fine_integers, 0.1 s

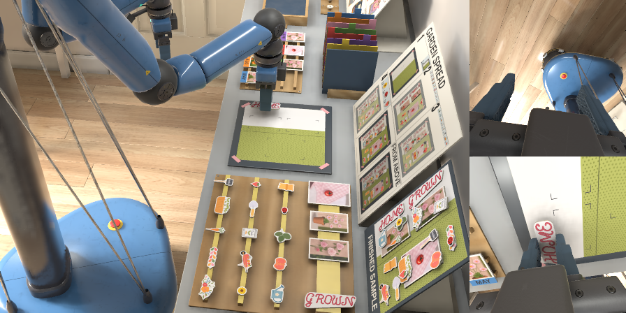R 525 -2 38, 0 0 -100, -34 -94 0, 25. L 301 290 38, 0 0 -100, 0 -100 0, 94. Base. Camera 168 -1175 953, 17 72 -67, 97 -23 0
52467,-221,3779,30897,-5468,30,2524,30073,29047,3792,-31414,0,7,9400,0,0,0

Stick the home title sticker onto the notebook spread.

52511,797,2849,30963,-5467,53,1742,30075,29009,3801,-31416,0,4,9400,-5,-16,3
